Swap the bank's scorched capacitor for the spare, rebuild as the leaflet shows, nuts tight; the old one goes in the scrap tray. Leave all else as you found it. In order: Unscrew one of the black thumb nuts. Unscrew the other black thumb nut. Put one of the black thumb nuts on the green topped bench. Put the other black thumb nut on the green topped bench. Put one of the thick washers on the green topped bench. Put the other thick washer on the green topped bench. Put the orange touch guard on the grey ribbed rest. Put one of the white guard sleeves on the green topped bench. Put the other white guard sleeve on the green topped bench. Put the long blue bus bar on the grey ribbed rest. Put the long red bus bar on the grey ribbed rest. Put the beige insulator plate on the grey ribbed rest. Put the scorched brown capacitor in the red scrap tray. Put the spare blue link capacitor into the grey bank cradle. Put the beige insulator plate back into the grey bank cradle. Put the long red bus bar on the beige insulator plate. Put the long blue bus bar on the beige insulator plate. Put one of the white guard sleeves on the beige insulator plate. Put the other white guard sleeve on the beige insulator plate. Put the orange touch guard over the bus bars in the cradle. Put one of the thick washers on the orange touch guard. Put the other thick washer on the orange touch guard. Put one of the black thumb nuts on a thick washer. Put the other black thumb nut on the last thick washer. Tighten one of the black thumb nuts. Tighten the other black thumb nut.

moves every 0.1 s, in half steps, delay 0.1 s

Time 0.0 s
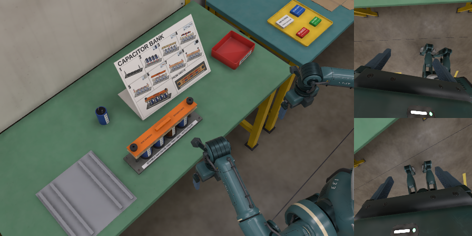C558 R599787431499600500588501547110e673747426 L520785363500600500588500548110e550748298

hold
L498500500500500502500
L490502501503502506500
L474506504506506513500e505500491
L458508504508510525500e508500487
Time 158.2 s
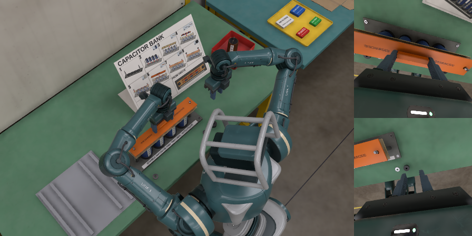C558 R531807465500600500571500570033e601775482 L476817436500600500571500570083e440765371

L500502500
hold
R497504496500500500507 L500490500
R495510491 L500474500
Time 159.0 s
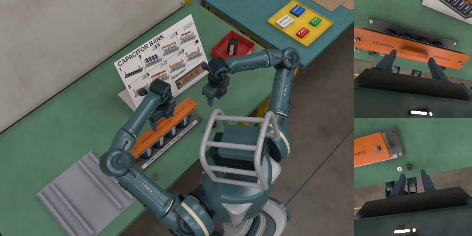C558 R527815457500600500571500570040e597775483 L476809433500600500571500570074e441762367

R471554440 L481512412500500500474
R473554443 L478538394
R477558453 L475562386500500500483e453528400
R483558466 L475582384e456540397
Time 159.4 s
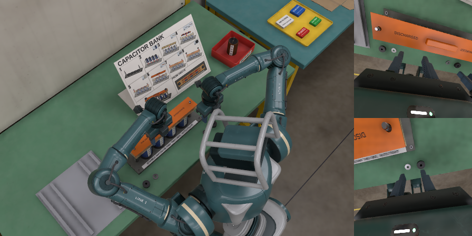C558 R522828445500600500571500570040e586773484 L471816411500600501571500570040e431765348

R491554479 L479590398e462550411
R497548490 L484592419e472552431
R497538496 L490580449e482542458
R500526498 L496560476e488528486
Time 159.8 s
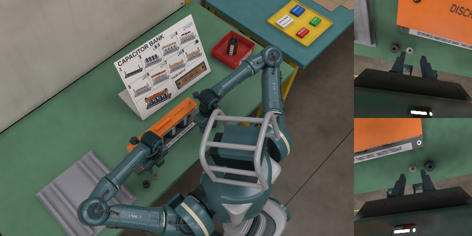C558 R520838442500600500571500570040e582776485 L468836393500600500571500570039e424776332

R500514500 L499536494
L500514498
L500502500
hold
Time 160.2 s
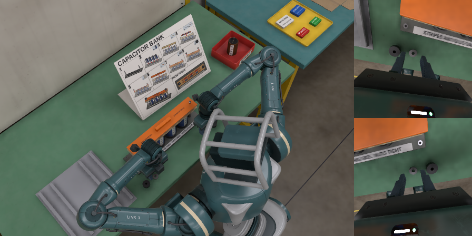C558 R520840442500600500571500570040e581777485 L468840392500600500571500570039e424778332

hold
R500516502 L502516500
R502530502 L502532498
R502532500 L502532498
R500524500 L502524500
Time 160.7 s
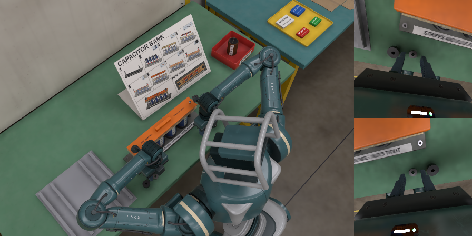C558 R520844443500600500571500570040e581779486 L468845392500600500571500570039e423780333

R500514500 L500514500500502500500
hold
hold
R500500500500500500460 L500500500500500500460
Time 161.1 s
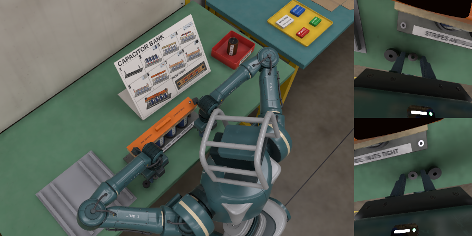C558 R520847443500600500571500570040e580780487 L468847392500600500572500570039e422781334

hold
hold
hold
hold
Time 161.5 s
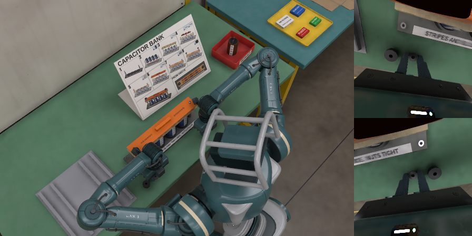C558 R520847443500600500571500570023e580780487 L468847392500600500572500570023e422781334

hold
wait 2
R500482500 L500484500
R500464500e509480493 L500464500
R500440500e512470488 L500440500
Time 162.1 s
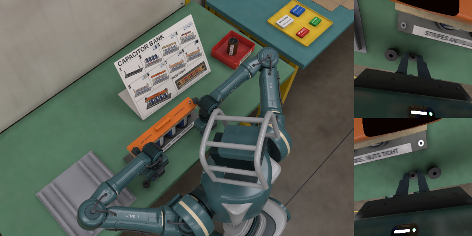C558 R520844443500600500571500570023e581778486 L468845392500600500572500570022e423780333

R498422500e512468486 L500422500
R498414500e514468486 L500414500
R497414505e510468484 L496412503e517464491
R486414516e502472486 L484412515e516466500
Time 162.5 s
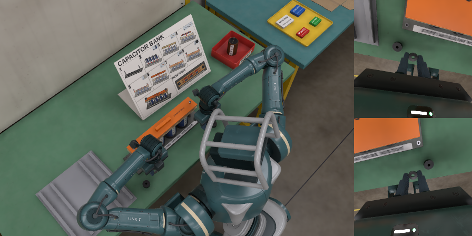C558 R520827443500600500571500570023e584771483 L468828392500600500572500570022e426773330

R472416532e492476487 L468416529498498500500e514472510
R454430555e478484491 L447432548e508482523
R440450572e465492497 L433450563e503490534
R442480569e464500501 L432480561e499500536
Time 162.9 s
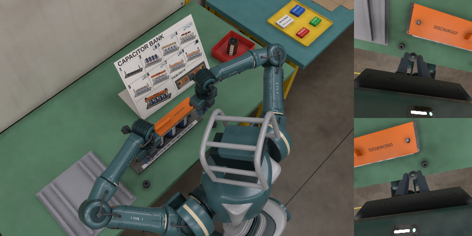C558 R513810452500600499571501570023e580767481 L459810400501600500571500570022e428768334

R452502558e468506503 L443504551e497506531
R471518535 L464518532
R486526516 L484526515
R497520505 L497520505
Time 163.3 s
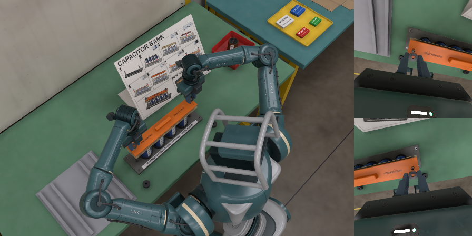C558 R504811462500600500571500570023e575769482 L449811409500600500571500570022e427770339

R498508500
R500502500 L500502500
hold
hold
hold
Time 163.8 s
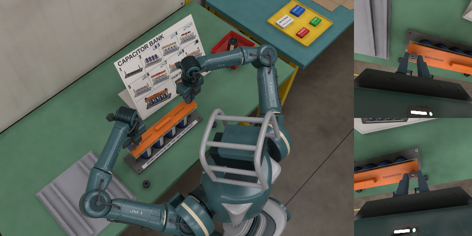C558 R503813462500600500571500570023e575770482 L448813409500600500571500570022e427771339

R500502500 L500502498
R500508500 L502506498
R500520500 L502520498
R500530500 L500530500
R500522500 L500522500
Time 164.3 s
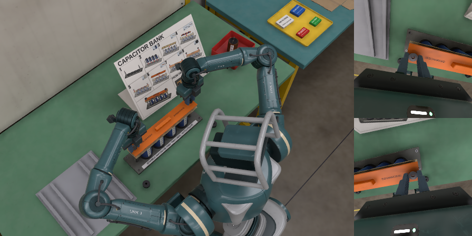C558 R503817462500600500571500570023e575771483 L448817409500600500571500570022e426772339

hold
hold
L498508498
L495506497
L500504500
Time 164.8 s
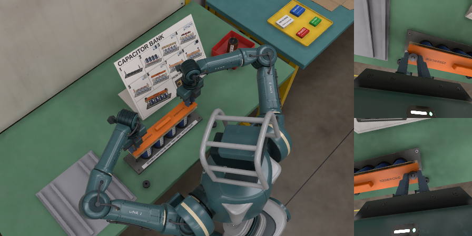C558 R503817462500600500571500570023e575772483 L448817409500600500571500570022e426772338

L505502505
L501498506
L497498505
L500500500
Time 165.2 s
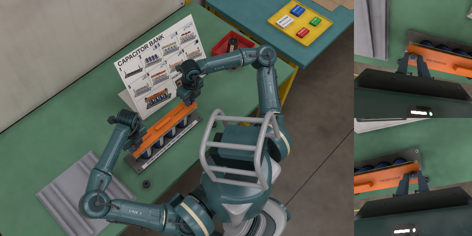C558 R503817462500600500571500570023e575772483 L448817409500600499571501570022e426772339

L503500495
L504500497
L500502502
hold
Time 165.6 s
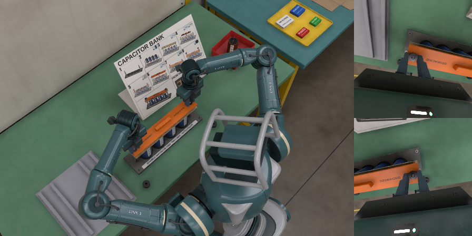C558 R503817462500600500571500570023e575772483 L448818409500600500571500570022e426773339

hold
L500500500
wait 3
R500500500500500500511 L500500500500500500511
hold
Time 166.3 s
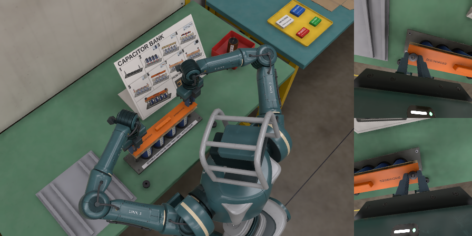C558 R503817462500600500571500570024e575772483 L448818409500600500571500570026e426773339

hold
hold
R500494500 L500494500
R500476500 L500476500
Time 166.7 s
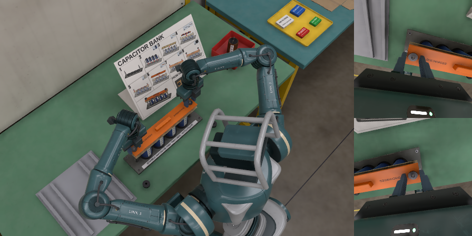C558 R503817462500600500571500570034e575771483 L448817409500600500571500570033e426773339

R502460500500500500512 L502462498500500500512
R509456495 L505458491
R528472488 L510472472
R561504475 L521502438
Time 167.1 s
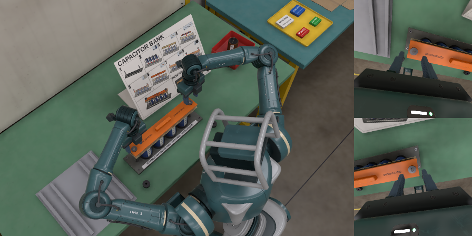C558 R506809461500600500571500570046e577769482 L450809406500600500571500570045e427770337

R585538463e576518505 L531538412e491522425
R597570457e584530506 L538570403e492536416
R587590461 L534590414e491546427
R559598475 L522598444e491546453
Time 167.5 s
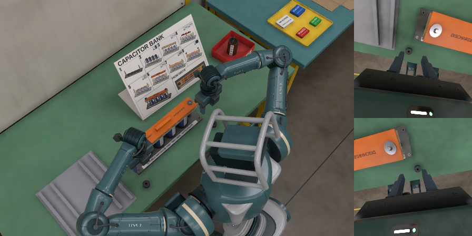C558 R526823453499600500571500570046e594776484 L457823387500600500571500570045e425778320

R530590487 L510592472e490540475
R511568494 L504570489e493528493
R502542498 L502544498500502500500
R500518498 L500520500
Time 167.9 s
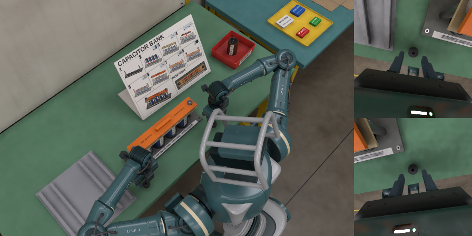C558 R530838451500600500571500570046e597782485 L459839383500600500571500570045e424784317

R500504500
L500500500
hold
R500506500 L500506500
R500520500 L502520500
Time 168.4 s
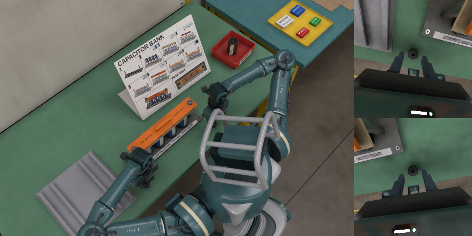C558 R530839451500600500571500570046e596782486 L459840383500600500572500570045e423785317

R500530500 L504532499
R500530500 L502530500
R500522500 L500522498
R500510500
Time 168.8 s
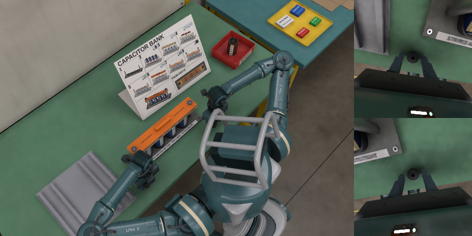C558 R529845451500600500571500570046e596785486 L459846383500600500572500570045e423787318

L500502500
R500500500500500500460 L500500500500500500460
R500500500500500500460 L500500500500500500460
R500500500500500500460 L500500500500500500460
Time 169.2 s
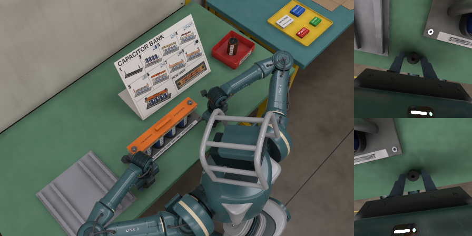C558 R529845451500600500571500570034e596785487 L459846383500600500572500570036e423787318

R500500500500500500466 L500500500500500500464
hold
hold
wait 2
R500496500 L500480500
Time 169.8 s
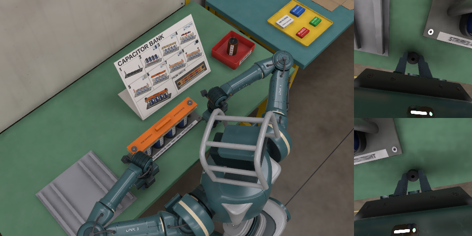C558 R529845451500600500571500570029e596785487 L459846383500600500572500570028e423787318

R500492500 L500458500
R500484500 L500432502e510468497
R500478500 L498414502500494500500
R500472502 L499406504500478500500
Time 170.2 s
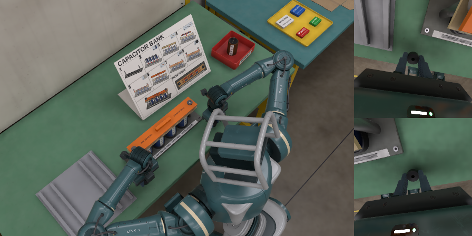C558 R530842451500600500571500570029e596784486 L459832383500600500570500571028e424782317

R500466502 L497406509500456500500
R500462500 L494408513500428500500e518450511
R500460500 L492414517500406500500e522446511
R500460500 L493438519500396502500e520454511
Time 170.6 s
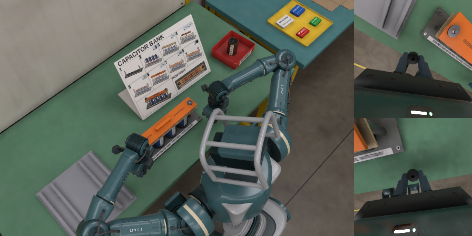C558 R530834451500600500571500570029e597781485 L458812386500600500527500596028e428772319

R500462500 L493466519500394502500e516466512
R500462500 L493486519502392502500e513472508
R500460500 L493496519502392502500e513476506
R498460500 L491500520500392502500e515474508
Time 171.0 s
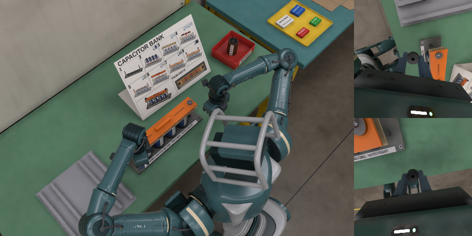C558 R530825451500600500571500570029e597778484 L456807390500600500448500585028e431765321

R496462503500498500500 L491502520500392502500e515474508
R493462505500494500500 L493500519502392502500e515476506
R487460506500488500500 L493500519502392502500e517474508
R479460509500482500500 L493500519502392502500e520472509
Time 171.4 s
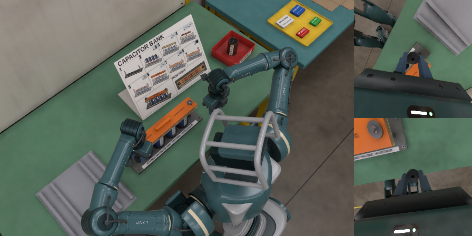C558 R528816452500600500568500573029e596775483 L454807394501600500402501519028e435759323

R473464510500478500500 L493500519500394502500e518476511
R468468515500474500500 L493500519500394502500e508488515
R460472518500468500500 L491500520502392502500e504492516
R456480519500464500500 L491500520502392502500e502494516
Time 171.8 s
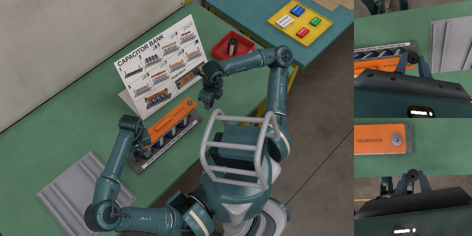C558 R521809455500600500552500586029e589772483 L452807399500600500419500441028e437755326

R454488519500462500500 L493500519500392502500e504492516
R455494521500462500500 L493500519500392502500e505494518
R457496521500464502500 L493500519500392502500e501498518
R460500516500468502500 L493500519500392502500e503494518
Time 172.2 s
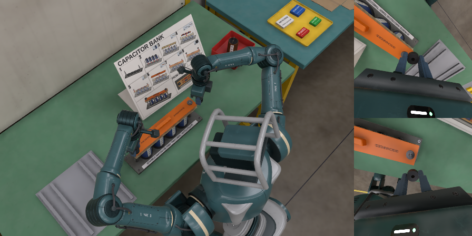C558 R511807459500600499525501597029e580772483 L451807403500600500488500401028e438754330

R466502513500472500500 L493500519502392502500e504494516
R473506510500478500500 L493500519502392502500e504494516
R481510509500484502500 L492502517500394502500e513484516
R489514506500488502500 L494504517500406502500e520478515
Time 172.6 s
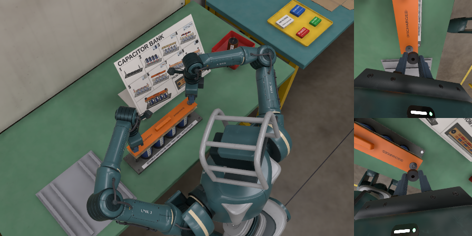C558 R505808462500600500508500600029e574773484 L449807407500600500564500424028e440752333

R492516503 L496506515500422502500
R496512503500498500500 L495516509502450500500
R500508500 L498526502502478500500
L500520500
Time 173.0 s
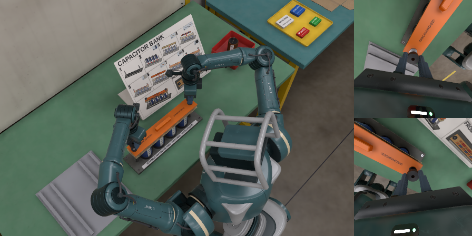C558 R504811462500600499505501600029e574774484 L448811409500600500589500455028e442750335

R500502500 L500508500500498500500
hold
hold
hold
R500504500 L500502500
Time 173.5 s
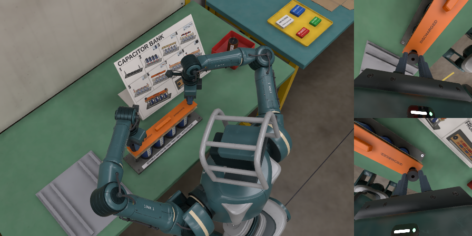C558 R504811462500600499505501600029e574774484 L448812409500600500590500456028e442750335

R500506500 L500506498
R502510500 L500510498
R500512500 L500512500
R500510502 L500510500
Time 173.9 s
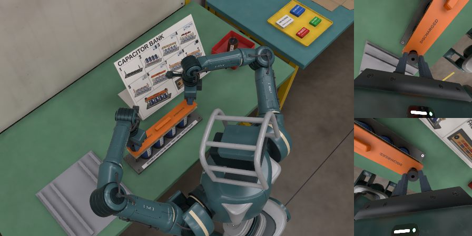C558 R504813462500600500505500600029e574775485 L448814409500600500590500456028e441751335

R500506500500508500500e504494497 L500506500500508500500
R500504500500548500500e505486495 L500504500498548500500
R500504500500594500500 L500504500498594498500
R500504500500614500500e507480491 L500504500498614498500
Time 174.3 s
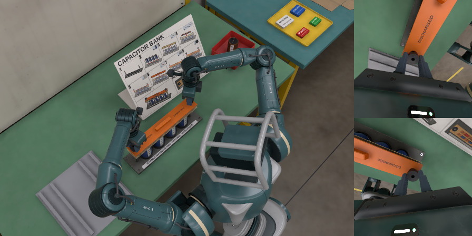C558 R504814462500600500540500592029e575773484 L448814409500600501568501427028e438753335

R500504502502618498500 L500504502498618498500
R500504502502618498500 L500504502498620498500
R500504502502618500500e506476487 L500504502496618499500e481526507
R500504502502618498500 L500504502496618499500
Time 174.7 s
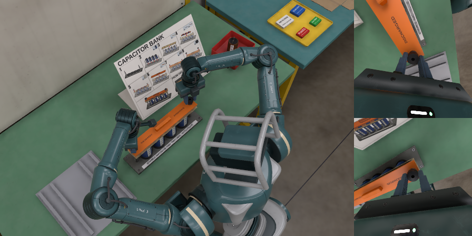C558 R503814462499600500596501527029e576768481 L448814409500600501486501401028e433760336

R502504502502620498500e506472485 L500504502496620499500
R502504502502620498500 L500504502496620499500
R502504502500618498500e503472481 L500504502496618499500e487522508
R502504502500618498500 L500504502498618498500
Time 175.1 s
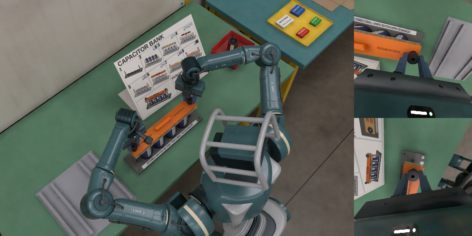C558 R503814462499600500582501442029e577762478 L448814409500600500414500449028e430765337

R502504502501618496500 L500504502498618498500
R504504501499618496500e501470480 L500504502498618498500e489522508
R504504501500620498500 L500504502498620498500
R504504501500620498500 L500504502498620498500
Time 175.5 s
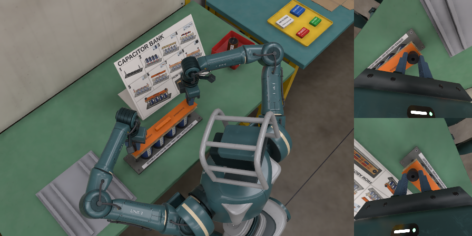C558 R503814462499600500506500400029e578756474 L448814409500600500406500535028e427770338

R504504501500618498500e500468472 L500504502498618498500e491522507
R504504499500618498500e498474476 L500504502498618498500
R504504499499620496500e498486488 L500504502498618498500
R504504499500618498500e497496496 L500504500498618498500
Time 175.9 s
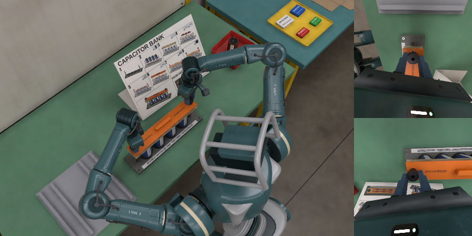C558 R503814463499600500426499433029e578752469 L448815409499600501468499595028e425775340

R504504499500618498500e500502500 L500504500496620499500
R504504499500618498500e498500498 L500504500496620499500
R504504499500618498500e498498498 L500504500496618499500
R502504498500618498500e496502503 L500504500496618499500
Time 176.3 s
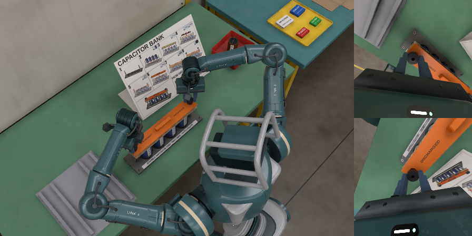C558 R503814463499600500401499515029e579751469 L448815409500600501553499585028e423779341

R502504498500620498500 L500504500496620499500e501500504
R502504498500620498500 L500504500496620499500
R502504498500610498500 L498504500498610500500
R500504500498568498500 L500502502498568500500
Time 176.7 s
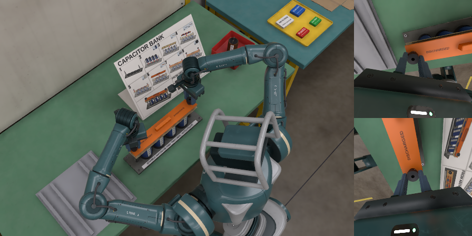C558 R504814463499600501448499586029e578747465 L448815409500600501599500514028e423781342

R500504500498524498500 L500502502498524500500
L500502502498506500500
Le502494500
hold
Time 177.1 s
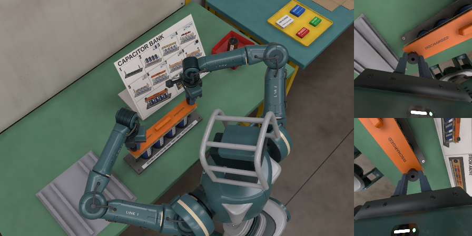C558 R504814463499600500457499591029e578747464 L448815409500600500600500503028e423781342

hold
R500500500500500500500
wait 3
R500500502500500500510 L500504500500500500510
R500500502500500500508 L500504500500500500508
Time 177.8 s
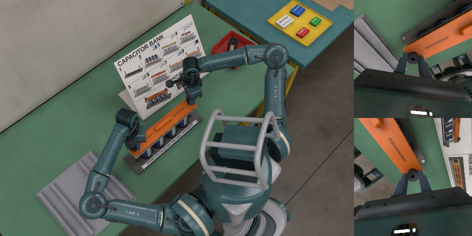C558 R504814463499600500458499591031e578747464 L448815409500600500600500503028e423781342

hold
hold
R500500498500496500500 L500498500500496500500
R500502498498460498500 L500498502500460500500
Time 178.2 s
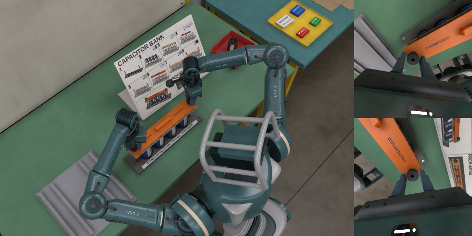C558 R504814463499600500457499590037e578747464 L448815409500600500600500504036e423781342

R500504500498414498500 L500500502500414500500
R498502500500390500500 L498500502500390502500e505482493
R500500500500384502500 L500500500500384502500
R500500500498382500500 L500498500502382502500e507480491
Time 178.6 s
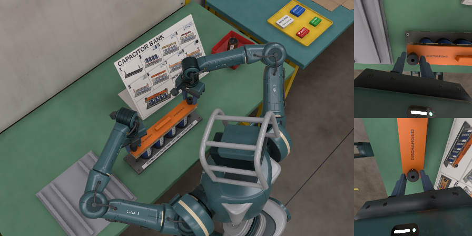C558 R504814463500600500407500536037e578753471 L448815409500600500570500571036e424778341

R500502500498382500500 L500500500502382502500
R500500500500384502500e499526520 L500500500502382500500e509478491
R500500500500384502500 L500500500502384500500
R500500500500382500500 L500498500500384502500
